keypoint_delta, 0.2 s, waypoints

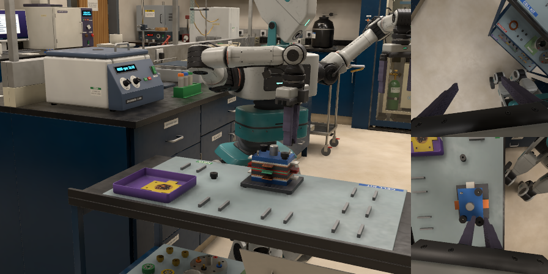R 261 370 1461, 0 100 0, 60 0 80, 24. L 715 265 1842, 0 100 0, -92 0 -40, 128. Base. Camera 521, 0 24 97, 100 -1 0

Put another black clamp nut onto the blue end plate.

R500507500509501506494501492 L500500500 B500500500
